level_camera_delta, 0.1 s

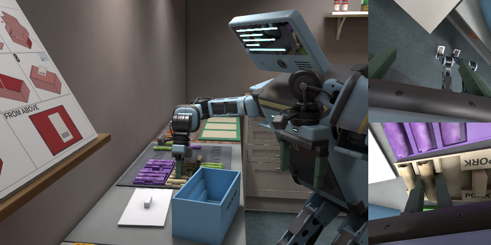R -20 489 1305, -6 95 -29, 17 30 94, 20. L 271 289 791, -1 100 0, -36 -1 93, 110. Base. Camera 519, 0 21 98, 100 0 0

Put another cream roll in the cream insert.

R500500500500500500505 L500500500 B500500500
